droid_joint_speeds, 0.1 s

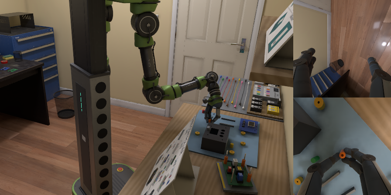R joints 22 3 102 -48 -99 -120, 392 -457 887, -22 -8 -97, 12 99 -11, 2, tips 0 -11 145, 12 12 147, -12 5 145. L joints 81 -1 88 0 -83 -46, 217 648 767, 54 41 -74, -62 -40 -67, 126, tips 0 75 145, 12 -74 147, -12 -74 147. Torso joints 672. Base. Camera -723 -1295 1620, 56 72 -41, 80 -60 3

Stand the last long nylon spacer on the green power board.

[0.00, 0.01, 0.10, -0.01, -0.07, -0.08, 1.00, 0.000, 0.000, 0.000, 0.000, -0.012, -0.007, 0.000, 0.000, 0.000, 0.00, 0.00, 0.00, 0.00, 0.00, 0.00, 0.00, 0.000, 0.000, 0.000, 0.000, 0.000, 0.000, 0.000, 0.000, 0.000, 0.000, 0.000, 0.000, 0.00]
